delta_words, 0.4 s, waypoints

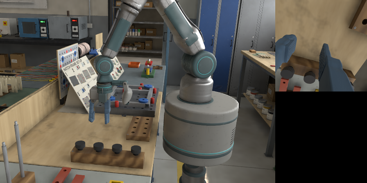R -130 477 1056, 2 100 -1, 100 -2 -9, 51. Base. Camera 598, 1 31 95, 100 -2 0

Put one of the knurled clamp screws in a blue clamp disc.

R left 63 down 15 near 123 ccw 12 tipleft 1 B500500500
